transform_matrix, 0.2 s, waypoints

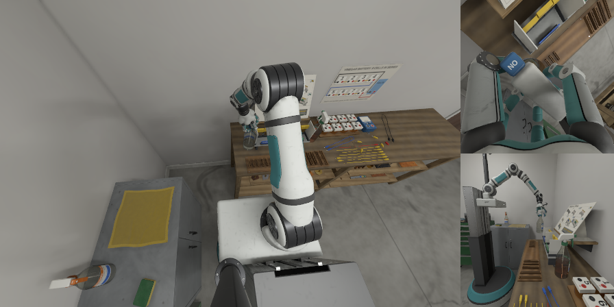R 649 -6 334, 8 -36 -93, -99 4 -10, 51, tips 0 -53 146, 27 -8 147, 16 22 145, -11 16 145, -17 -5 145. Base. Head -5 58. Camera 13 182 1066, 52 -5 -85, -9 -100 0
matrix: -0.071 -0.995 0.076 0.649 -0.931 0.038 -0.362 -0.006 0.357 -0.097 -0.929 0.334; gripper: 0.051; thumb: 0.000 -0.053 0.146; index: 0.027 -0.008 0.147; middle: 0.016 0.022 0.145; ring: -0.011 0.016 0.145; little: -0.017 -0.005 0.145
base: 0.000 0.000 0.000
head: -0.088 1.016

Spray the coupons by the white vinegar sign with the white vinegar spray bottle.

matrix: -0.027 -0.994 0.103 0.698 -0.936 -0.011 -0.352 0.002 0.351 -0.106 -0.930 0.332; gripper: 0.036; thumb: 0.000 -0.045 0.145; index: 0.010 -0.003 0.139; middle: 0.017 0.017 0.143; ring: -0.009 0.013 0.143; little: -0.013 -0.005 0.143
